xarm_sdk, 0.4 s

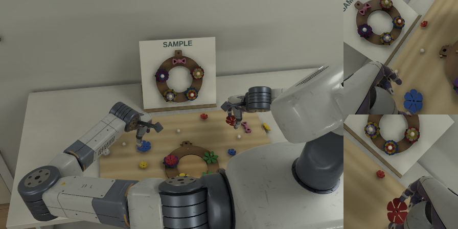R 578 -73 88, 1 0 -100, 100 9 1, 28, tips 15 16 124, 15 74 125, 6 44 71, -10 40 63, -21 40 57. L 556 254 70, 0 0 -100, -88 48 0, 38, tips 15 -10 125, 15 -82 126, 6 -43 74, -10 -40 66, -21 -39 59. Base. Camera -257 317 1006, 69 -13 -71, -16 -99 3
right.set_servo_cartesian([577.8, -72.6, 87.5, 179.3, 0.1, 95.3])
right.set_gripper_position(245)
right.move_thumb(14.9, 16.3, 124.4)
right.move_index(14.8, 74.1, 125.0)
right.move_middle(6.2, 43.7, 71.3)
right.move_ring(-9.9, 40.2, 63.2)
right.move_little(-21.5, 39.9, 57.0)
left.set_servo_cartesian([556.0, 254.3, 69.8, 180.0, -0.1, -118.7])
left.set_gripper_position(332)
left.move_thumb(15.0, -10.4, 124.5)
left.move_index(15.1, -82.4, 125.6)
left.move_middle(6.5, -43.5, 74.1)
left.move_ring(-9.6, -40.0, 65.8)
left.move_little(-21.4, -39.0, 59.4)
base.move(0.0, 0.0, 0.0)

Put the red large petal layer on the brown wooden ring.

right.set_servo_cartesian([506.1, -3.8, 83.9, 179.8, 0.1, 110.2])
right.set_gripper_position(212)
right.move_thumb(15.0, 18.0, 123.7)
right.move_index(14.9, 71.1, 125.6)
right.move_middle(6.2, 43.7, 71.8)
right.move_ring(-10.0, 40.2, 63.6)
right.move_little(-20.9, 39.4, 57.4)
left.set_servo_cartesian([557.3, 255.6, 68.2, 180.4, 0.3, -119.2])
left.set_gripper_position(328)
left.move_index(15.1, -83.0, 125.6)
left.move_middle(6.5, -43.5, 74.2)
left.move_ring(-9.6, -39.9, 65.8)
left.move_little(-21.4, -39.0, 59.2)
base.move(0.0, -0.2, 0.0)
